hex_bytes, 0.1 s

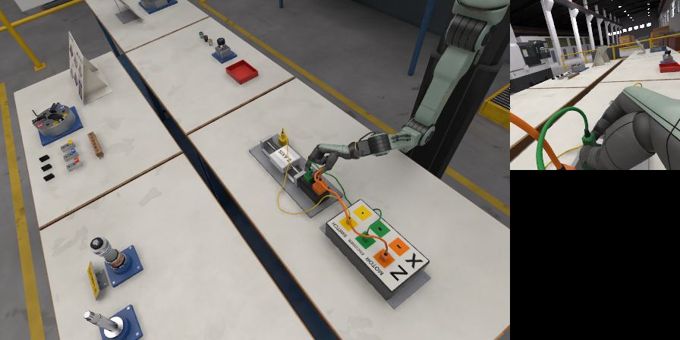R 90 975 757, -65 66 -38, -61 -16 77, 4, tips 25 42 148, 21 77 152, 9 54 75, -14 52 67. Base. Camera 1955, -11 77 63, 99 14 0

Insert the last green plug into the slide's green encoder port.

802800786800800800F087FD7E08037FA82C7F8800800800800800800800800800
